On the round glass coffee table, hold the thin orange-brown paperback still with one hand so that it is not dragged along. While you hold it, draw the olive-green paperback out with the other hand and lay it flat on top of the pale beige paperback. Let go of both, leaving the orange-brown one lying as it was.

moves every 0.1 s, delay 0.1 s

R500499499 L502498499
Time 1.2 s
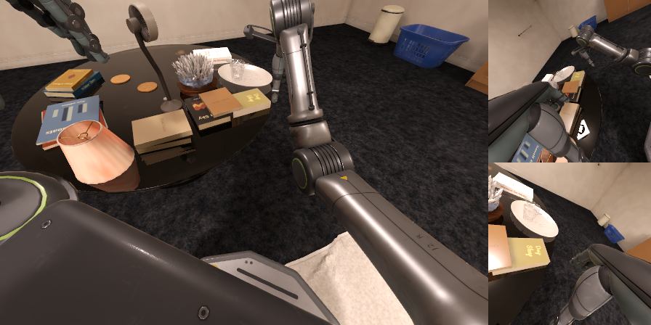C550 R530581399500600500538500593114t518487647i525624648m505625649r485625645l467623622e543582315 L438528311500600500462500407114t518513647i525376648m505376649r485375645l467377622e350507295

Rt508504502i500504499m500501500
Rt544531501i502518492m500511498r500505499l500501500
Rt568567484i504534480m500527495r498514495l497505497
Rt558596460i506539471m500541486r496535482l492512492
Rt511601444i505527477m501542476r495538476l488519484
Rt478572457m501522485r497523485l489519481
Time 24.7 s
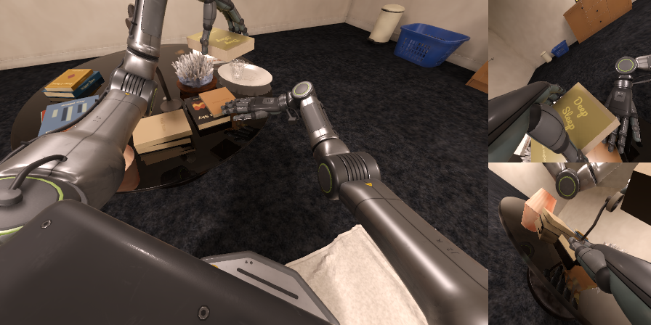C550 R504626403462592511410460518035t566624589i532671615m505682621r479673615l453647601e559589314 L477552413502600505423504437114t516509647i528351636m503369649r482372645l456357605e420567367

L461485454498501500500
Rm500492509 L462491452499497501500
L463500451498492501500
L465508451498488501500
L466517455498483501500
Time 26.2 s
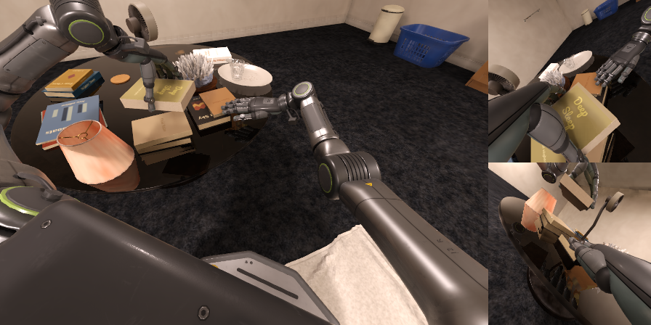C550 R504626403462592511410460518035t566624589i532671615m505683621r479673615l453647601e560589315 L436580381499600502479502402114t516509647i528351636m503369649r482372645l456357605e356557326

L476534504500486501500
L482529503500490501500
L487526502501493500500
L493520500
L498515499
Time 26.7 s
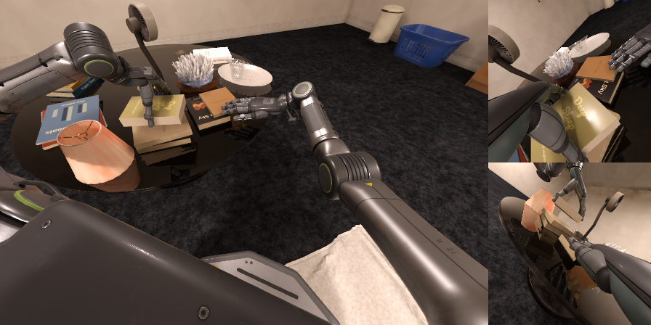C550 R504626403462592511410460518035t566624589i532671615m505683621r479673615l453647601e560589315 L428594382499600502494502400114t516509647i528351636m503369649r482372645l456357605e352561319

L500508499
Rm500491508
L500499499500499501500
hold
Rm500491509
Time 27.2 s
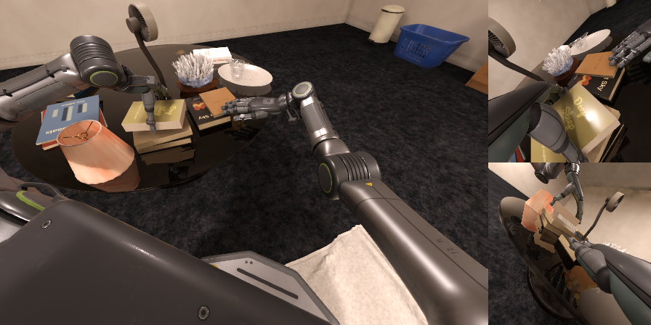C550 R504626403462592511410460518035t566624589i532671615m505682621r479673615l453647601e560589315 L428596382498600502495502400114t516509647i528351636m503369649r482372645l456357605e352565319

Rm500492509
hold
L500498500
L500501499
L500503499
L500505499
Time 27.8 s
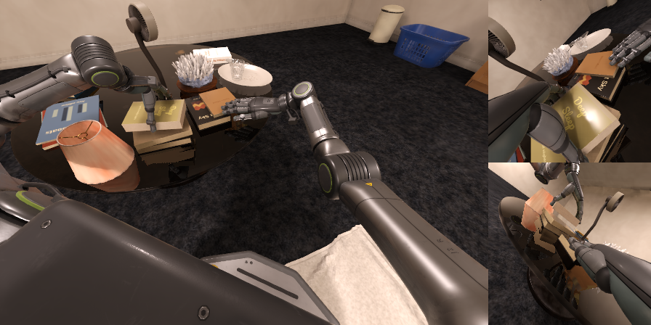C550 R504626403462592511410460518035t566624589i532671615m505683621r479673615l453647601e560589315 L428597382498600502495502400114t516509647i528351636m503369649r482372645l456357605e352566319

Rm501491509 L501505499
L501505499
L500504499
L500504499
Rm500491510 L500504499
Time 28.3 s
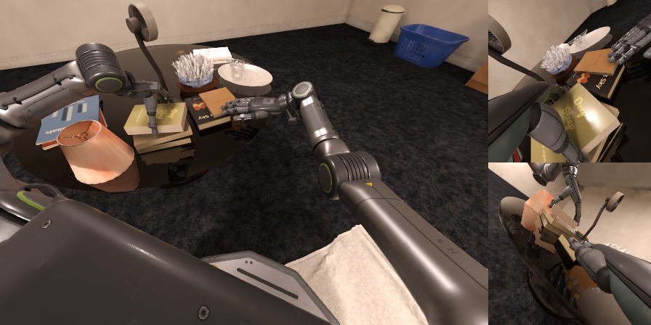C550 R504626403462592511410460518035t566624589i532671615m505682621r479673615l453647601e560589315 L429601382498600502495502400114t516509647i528351636m503369649r482372645l456357605e353569319

L500505499
L500505499
Rm500491509 L500505499
L500505499
L500505499
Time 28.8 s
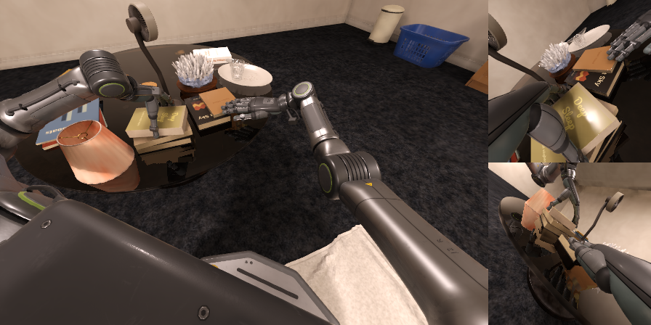C550 R504626403462592511410460518035t566624589i532671615m505682622r479673615l453647601e560589315 L428604382498600502495502400114t516509647i528351636m503369649r482372645l456357605e353573318

L500505499
L500497499
Rm501492509
hold
Rm501492509
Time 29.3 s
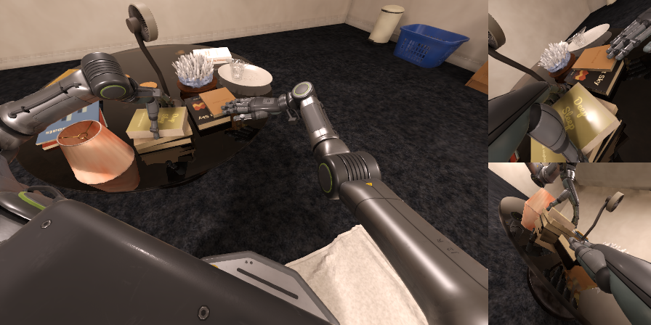C550 R504626403462592511410460518035t566624589i532671615m505683621r479673615l453647601e560589315 L428604382498600502495502400114t516509647i528351636m503369649r482372645l456357605e353573318

R500501498m500492508
Rm500493507
Lt500489503i501494496m500498500r500501501
Rm500492508 Lt513520494m500484495r497484493
Lm500483494r497484493
Lt515519493m500483493r497484492
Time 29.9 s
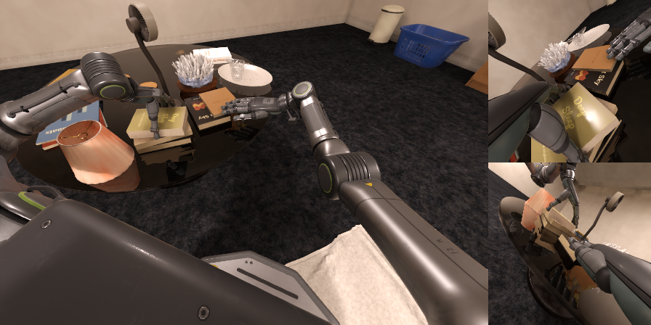C550 R504626403462592511410460518035t566624589i532671615m505682622r479673615l453647601e560589315 L428604382498600502495502400114t527522644i529346632m503355645r479359640l456357605e353573318

L501501499t498506497m501494498r501493496
Rm501493508 Lt491501499m502501501r503499500
Lt489500500r504503501
Lt494499500m501503502
Rm501493507 Lt497500500
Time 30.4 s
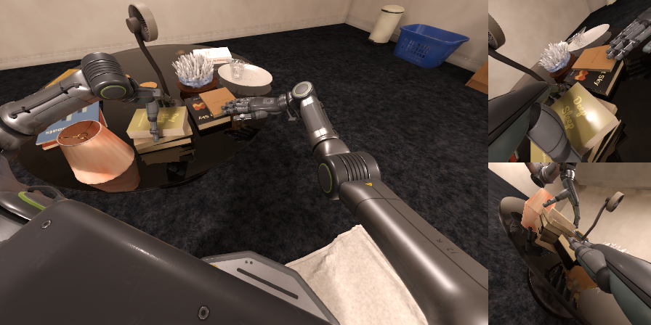C550 R504626403462592511410460518035t566624589i532671615m505682622r479673615l453647601e560589315 L429604382498600502495502400114t521528641i529346632m504351644r482355637l456357605e353574318

Lr501500500
Lt499500500
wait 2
R501496499 L499488500
R501489498 L499476500
R502478498499499499500 L499461500
R504469498500499500500 L499452498
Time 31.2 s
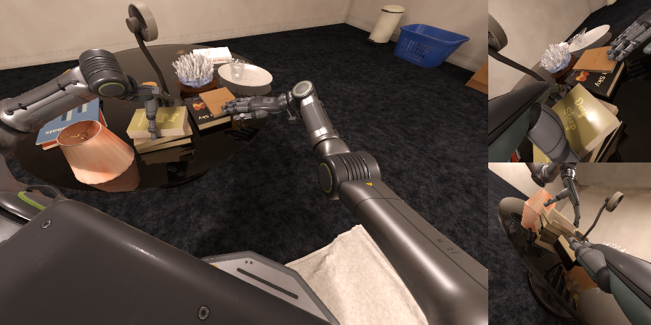C550 R505624403463592510410461518033t566624589i532671615m506677627r479673615l453647601e560589315 L428598382498600502495502400114t519528641i529346632m505352645r483355637l456357605e352566319

R507460499500499502500m500501499 L500448495502500500500
R509455499500499504500m499505494 L501450492502500501500
R508459499m499506494 L502460491502500501500
R505468499501499503500 L502471493502500501500
R502481499m500502498 L501483495
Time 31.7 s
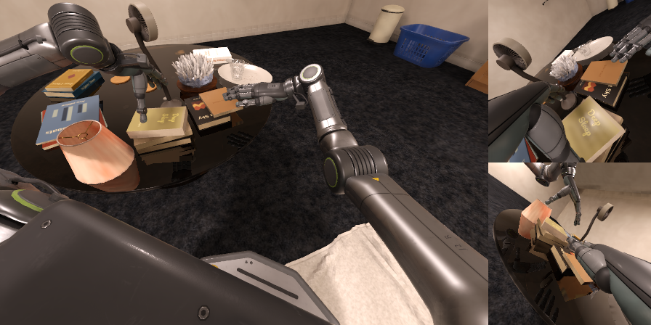C550 R507609403459591510411458517035t566624589i532671615m505682622r479673615l453647601e563584317 L429581380497600505495504400114t519528641i529346632m505352645r483355637l456357605e351546319

L500492497
R501497499500500500500
hold
hold
hold
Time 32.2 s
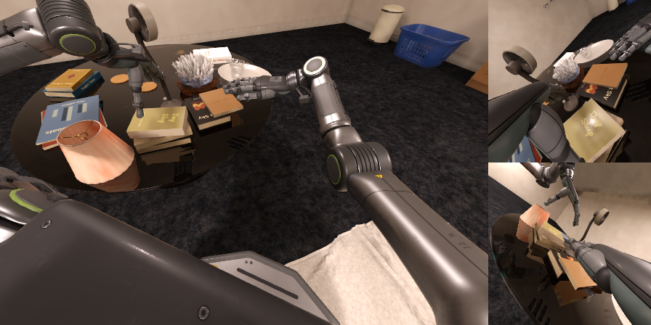C550 R507605403459590510411457516035t566624589i532671615m505683621r479673615l453647601e564584317 L429578380497600505495505400114t519528641i529346632m505352645r483355637l456357605e351544318

hold
hold
hold
R501499499
hold
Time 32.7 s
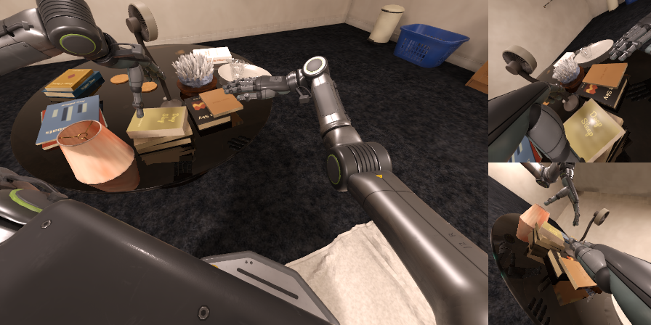C550 R507605403459590510411457516035t566624589i532671615m505683621r479673615l453647601e564584317 L429578380497600505495505400114t519528641i529346632m505352645r483355637l456357605e351544318

hold
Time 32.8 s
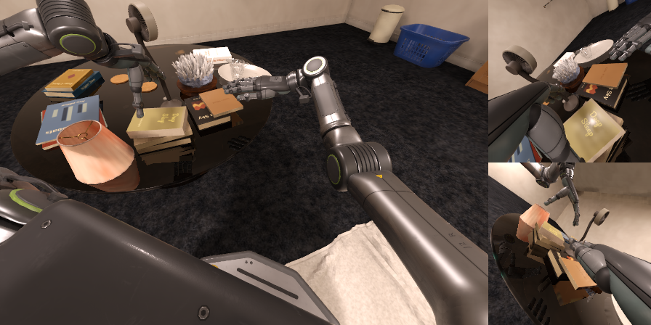C550 R508606403459590510411457516035t566624589i532671615m505683621r479673615l453647601e564584317 L429578380497600505495505400114t519528641i529346632m505352645r483355637l456357605e351544318

hold
hold
hold
hold
hold
hold
hold
R500499499
done
